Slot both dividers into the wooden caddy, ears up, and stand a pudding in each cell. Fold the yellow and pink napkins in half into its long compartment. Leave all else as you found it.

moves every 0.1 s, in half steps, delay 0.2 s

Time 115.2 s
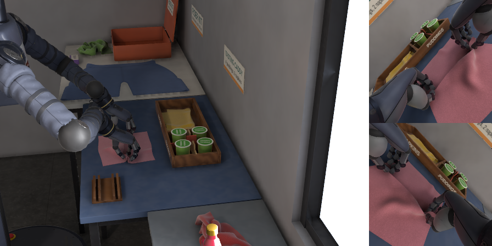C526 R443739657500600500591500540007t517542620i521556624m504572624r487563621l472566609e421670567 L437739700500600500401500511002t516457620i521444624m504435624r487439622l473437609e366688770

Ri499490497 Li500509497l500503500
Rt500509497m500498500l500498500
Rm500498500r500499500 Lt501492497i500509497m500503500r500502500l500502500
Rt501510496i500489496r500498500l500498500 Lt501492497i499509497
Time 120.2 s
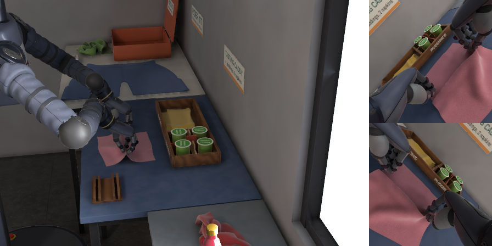C526 R444731656500600500591501540000t514543623i522554627m504563624r487552621l472555609e422667566 L437731700500600500401500511000t513453623i521448626m504449625r487450622l473447610e368686771

Lt503493497i499507497
Lt503492497
Lt503491497m501504498
Lt503488495i499509496
hold
Lt503488495m501505497
Lt503486494i498511496
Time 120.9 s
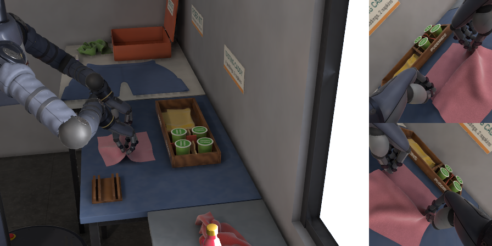C526 R444731656500600500591501540000t514543623i522554627m504563624r487552621l472555609e422667566 L437731700500600500401500511000t513454623i521448626m504449626r487450622l473447610e368686771

Lt504485494m500506497
Lm500506497
Lt503488495i499510496
Lt503491497i499509497m501504498
hold
Lt503492497i499508497
Lt503495498i499506498m500503499
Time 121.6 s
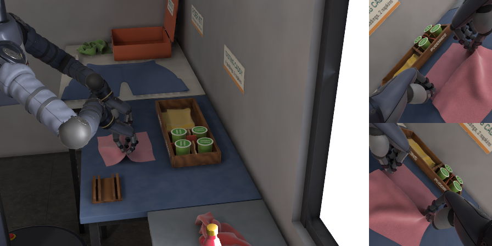C526 R444731656500600500591501540000t514543623i522554627m504563624r487552621l472555609e422667566 L437731700500600500401500511000t513453623i521448626m504449626r487450622l473447610e368686771

hold
Lt503493497i499507497m501504498
Lt503494498i499506498
Lt503491497i499507497
Lt503488495i499509496m500505497
Lt503489496m500504498
Lt503486494i499510496m500505497
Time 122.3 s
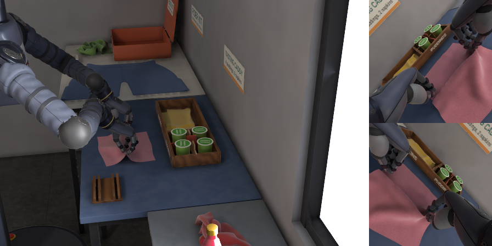C526 R444731656500600500591501540000t514543623i522554627m504563624r487552621l472555609e422667566 L437731700500600500401500511000t513454623i521448626m504449626r487450622l473447610e368686771

Lt504485494i499511496m501506497
hold
Lt504487495m501505498
Lt503490496i499509496
Lt503491497i499508497m500505498
hold
Lt503490496i498509497
Lt503493497i498507497m501504498
Lt502496498i499506497m501503498
Lt503494498i499506497
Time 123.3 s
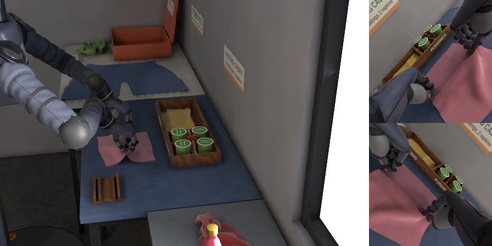C526 R444731656500600500591501540000t514543623i522554627m504563624r487552621l472555609e422667566 L437731700500600500401500511000t513453623i522448626m503449626r487450622l473447610e368686771

Lt504486495i499510496m500505497
Lt504482492i499513495m500507496
Lt504485493i499512495m501506497
Lt503489496i498510497m501505498
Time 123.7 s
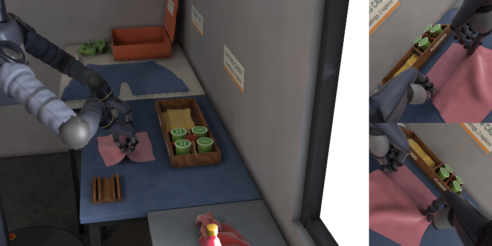C526 R444731656500600500591501540000t514543623i522554627m504563624r487552621l472555609e422667566 L437731700500600500401500511000t513453623i521448626m504448626r487450622l473447610e368686771

Lt503489495
Lt503490496i498509496
Lt503497499i499505498m500503498
Lt503496498i499505498
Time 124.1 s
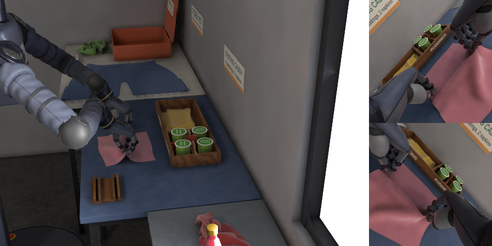C526 R444731656500600500591501540000t514543623i522554627m504563624r487552621l472555609e422667566 L437731700500600500401500511000t513452623i521448626m504448626r487450622l473447610e368686771

hold
Lt504491497i500506498m501504498
Lt504487495i500507497m501504498
Lt504488496
Lt503494498i499504498m500503498
Li499503499m500503499
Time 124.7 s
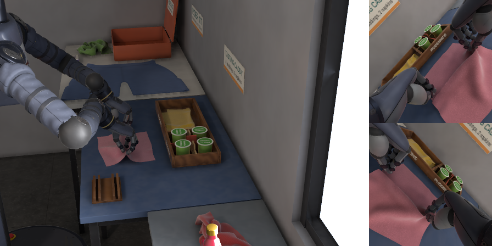C526 R444731656500600500591501540000t514543623i522554627m504563624r487552621l472555609e422667566 L437731700500600500401500511000t513454623i522451625m504449626r487450622l473447610e368686771

hold
Li499503499
Lt503495499i499502499m500502499
Lt503494498i499503498m500503498
Lt503493498i499504498
Lt503495499i499503499m501502499
Lt503494499
Lt503493498i500504499m501503499
Lt503495498i500503498m500503498
Lt503497499i500503499
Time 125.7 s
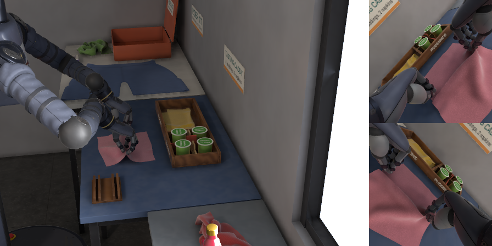C526 R444731656500600500591501540000t514543623i522554627m504563624r487552621l472555609e422667566 L437731700500600500401500511000t512455624i521450626m504449626r487450622l473447610e368686771

Lt503493498i499506498
Lt503487495i498509496m501505497
Lt503492497i499507497m501504498
Lt503493497
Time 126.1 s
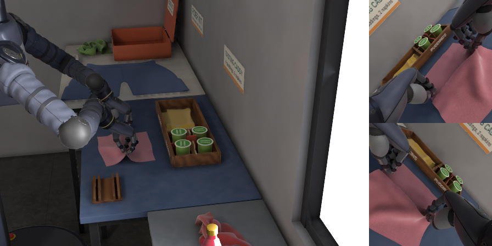C526 R444731656500600500591501540000t514543623i522554627m504563624r487552621l472555609e422667566 L437731700500600500401500511000t513454624i522448626m503449626r487450622l473447610e368686771

Lt504489495i499509496m501505497
Lt503487494i498510496m500506497
Lt504485494i498511496m500507497
Lt504484493i498512495
Lt504488495i499510496m501506497
Lt504492497i499508497m501504498
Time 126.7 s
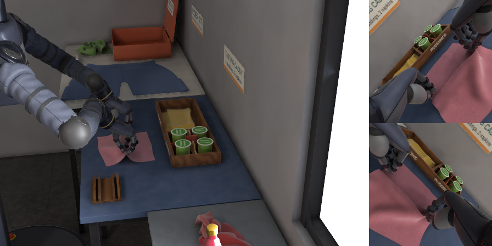C526 R444731656500600500591501540000t514543623i522554627m504563624r487552621l472555609e422667566 L437731700500600500401500511000t513452623i521448626m503448626r487450622l473447610e368686771

Lt504491497m501505498
Lm501505497
Lt504491497
Lt504492497i500508497m501504498
Lt504491497m501505498
Lt503491496
hold
Lt503492497
Lt503489496i498509497
Lm500505497
Lt503492497i498508497
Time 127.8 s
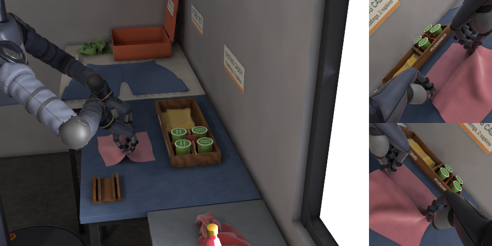C526 R444731656500600500591501540000t514543623i522554627m504563624r487552621l472555609e422667566 L437731700500600500401500511000t513453623i522449626m504448626r487450622l473447610e368686771

Lt503496499i499505498m500504498
hold
Lt503494498
Lt503497499i500502499m501502499
hold
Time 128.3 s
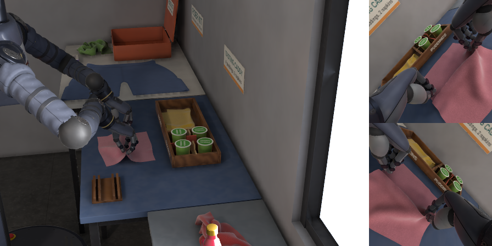C526 R444731656500600500591501540000t514543623i522554627m504563624r487552621l472555609e422667566 L437731700500600500401500511000t513455624i521450625m504449626r487450622l473447610e368686771

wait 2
Li499502499
hold
Lt503496499
Lt503493498i499504498m500503498
hold
Lt503492497
Lt504492497m500504498
Lt504491497i500505498
Lt504490497
Lt504493498i500504498
Lt503498500i499501500m501502499
Lt503499500i499500500
hold
Lt503493497i499504498m500503498
Li499505498m500504498
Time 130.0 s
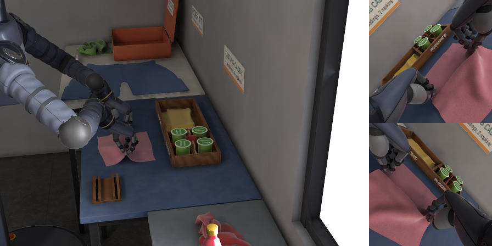C526 R444731656500600500591501540000t514543623i522554627m504563624r487552621l472555609e422667566 L437731700500600500401500511000t512455624i521450625m504448626r487450622l473447610e368686771

Lt503491497i500506498
Lt504489496i500506497m501504498
Lt504490497i499505498
Lt503497499i499502499m500503499
Lt503496499
Lt503494498i500503499m500503498
Lt503495498i500502499
Lt503496499
Lt503495499
Lt503493498i499503499
Lt503494498i499502499
Lt503495499
Lt504491497i499505498m501504498
Lt504491497
Lt504492497i500504498
Lt504491497m500504498
Lt504493497
Lt503495499i499502499m500503499
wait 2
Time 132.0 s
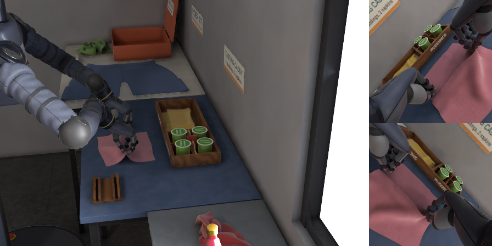C526 R444731656500600500591501540000t514543623i522554627m504563624r487552621l472555609e422667566 L437731700500600500401500511000t512455623i521452625m504448626r487450622l473447610e368686771

Lt503497499i500501500m500502499
Li500500499
Lt503496498i500501499m500503498
Lt503493498i499504498
Li499503499
Lt504492498
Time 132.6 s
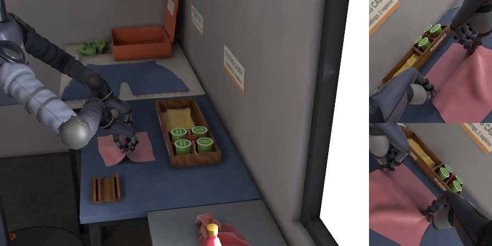C526 R444731656500600500591501540000t514543623i522554627m504563624r487552621l472555609e422667566 L437731700500600500401500511000t512456624i521451625m503449626r487450622l473447610e368686771

Lm501503498
Lt504492497i500504498m501504498
Lt504492497
Lt504491497i500505498
Lt504495499i499502499m500503499
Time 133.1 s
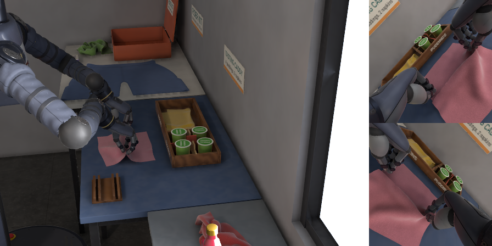C526 R444731656500600500591501540000t514543623i522554627m504563624r487552621l472555609e422667566 L437731700500600500401500511000t512455624i521450625m504448626r487450622l473447610e368686771

hold
Lt503497499i499501500
Lt504495499
Lt504493498i500502499m501503498
Li500504498
Li500503498
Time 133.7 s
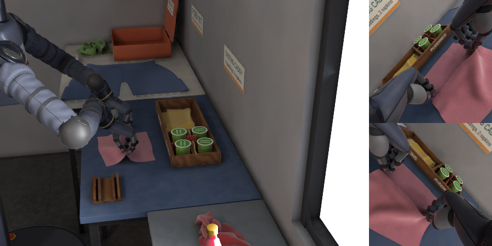C526 R444731656500600500591501540000t514543623i522554627m504563624r487552621l472555609e422667566 L437731700500600500401500511000t512456624i521451625m503448626r487450622l473447610e368686771

Lt503496498i500502499
Lt503497499i500501500m500503499
Lt503495499
Lt504492498i499502499
Lt503493498m500503498
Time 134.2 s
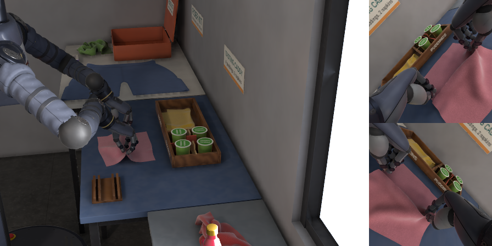C526 R444731656500600500591501540000t514543623i522554627m504563624r487552621l472555609e422667566 L437731700500600500401500511000t512456624i521451625m504448626r487450622l473447610e368686771

hold
Lt504491497i499506498m501505498
Lt504489496i499508497m501505498
Lt504491496i499507497
Lt503494498i500505498m500504498
Lt504491496i499506497m500505497
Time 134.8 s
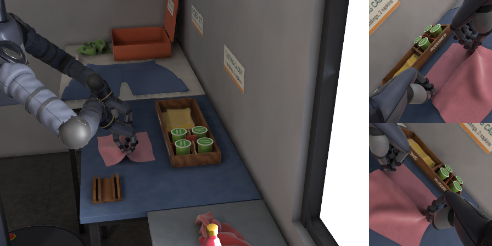C526 R444731656500600500591501540000t514543623i522554627m504563624r487552621l472555609e422667566 L437731700500600500401500511000t512454624i521449626m504448626r487450622l473447610e368686771

Lt504488496i499508497m501506497
Lt504487495m501506497
Lt504485494i499510496
Lt504489496i499508497m500505497
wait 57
L500488500t504490496i499507497
L501474501t504496498i500503498m501502498r500497500l499498500
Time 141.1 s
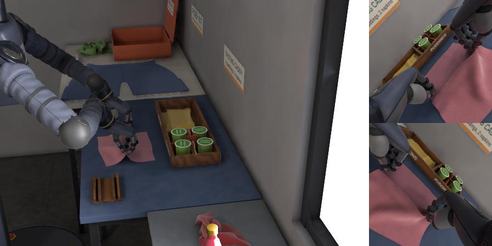C526 R444731656500600500591501540000t514543623i522554627m504563624r487552621l472555609e422667566 L437731700500600500401500511000t512453623i521449626m503448626r487450622l473447610e368686771

L514462503t503506500i500494500m500496499r500493500l500495500
L528456506t503512501i500490501m500493500r500493500l501495500
L556468512i500492501m500494500r500494500l500494500
L579486518i500497500
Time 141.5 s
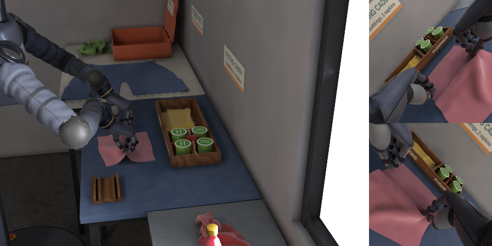C526 R443731656500600500591501540000t514543623i522554627m504563624r487552621l472555609e422667566 L438726700500600500401500511000t513454623i521448625m504446625r487446622l472445610e370685771

L590496521r500498500
L597498522l500499500e543478481
L599498523e547476476
L597498522e545478472
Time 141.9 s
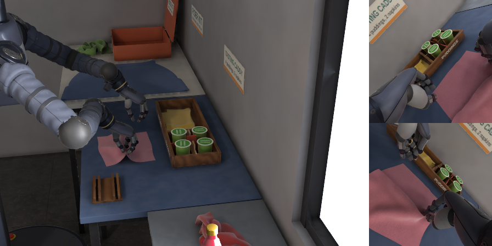C526 R444731656500600500592501540000t514543623i522554627m504563624r487552621l472555609e422667566 L454722704499600500401499511010t515465624i521441626m504441625r487441622l472439610e378681769

L597500522e546478464
L597502522e546478458
L588508521
L576518518
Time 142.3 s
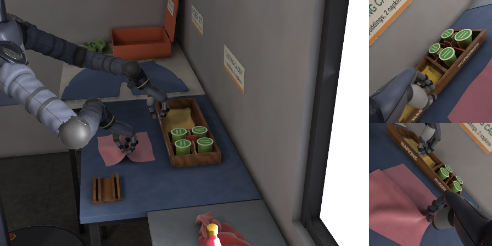C526 R444731656500600500592501540000t514543623i522554627m504563624r487552621l472555609e422667566 L476722709499600500401499511010t515465624i521441626m504440625r487440622l472439610e388675762

L552534513
L527546507
L508542503
L503530500
